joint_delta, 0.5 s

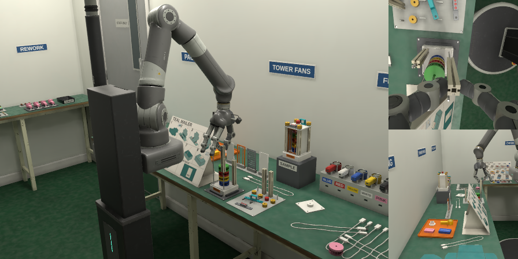R joints -35 18 -40 132 6 45 148, 427 -15 255, -6 -1 -100, -100 -3 6, 10, tips 0 -18 175, 30 95 176, 0 16 178, -30 95 176. Torso joints 865. Base. Camera -709 -1259 881, 59 75 -31, 78 -63 -4

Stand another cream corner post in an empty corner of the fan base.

R602603608508647379432490t500511495i500500500m500484493r500500500 B500500500
